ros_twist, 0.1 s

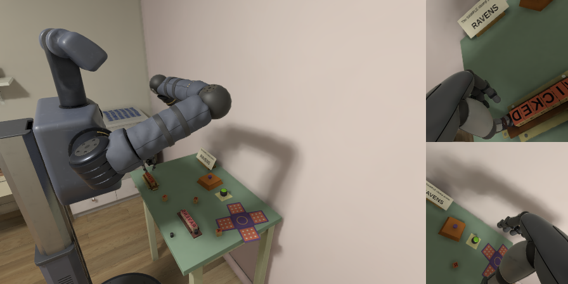R 438 57 416, 0 0 -100, 100 0 0, 96, tips 15 -12 123, 21 106 124, 4 106 125, -13 107 122, -28 104 102. L 350 391 38, -1 -4 -100, -100 1 1, 14, tips 16 -27 125, 15 -68 126, 6 -44 74, -10 -40 66, -21 -39 59. Base. Camera 43 -777 795, 49 75 -44, 84 -54 2

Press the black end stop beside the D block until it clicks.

right_twist: {linear: {x: 0.000, y: 0.000, z: 0.000}, angular: {x: 0.00, y: 0.00, z: 0.00}}
right_gripper: {position: 0.096}
right_thumb: {thumb_x: 0.000, thumb_y: 0.000, thumb_z: 0.000}
right_index: {index_x: 0.000, index_y: 0.000, index_z: 0.000}
right_middle: {middle_x: 0.000, middle_y: 0.000, middle_z: 0.000}
right_ring: {ring_x: 0.000, ring_y: 0.000, ring_z: 0.000}
right_little: {little_x: 0.000, little_y: 0.000, little_z: 0.000}
left_twist: {linear: {x: -0.011, y: -0.054, z: 0.041}, angular: {x: 0.03, y: -0.05, z: -0.10}}
left_gripper: {position: 0.016}
left_thumb: {thumb_x: -0.005, thumb_y: 0.009, thumb_z: 0.002}
left_index: {index_x: 0.000, index_y: 0.000, index_z: 0.000}
left_middle: {middle_x: 0.000, middle_y: 0.000, middle_z: 0.000}
left_ring: {ring_x: 0.000, ring_y: 0.000, ring_z: 0.000}
left_little: {little_x: 0.000, little_y: 0.000, little_z: 0.000}
cmd_vel: {linear: {x: 0.000, y: 0.000}, angular: {z: 0.00}}
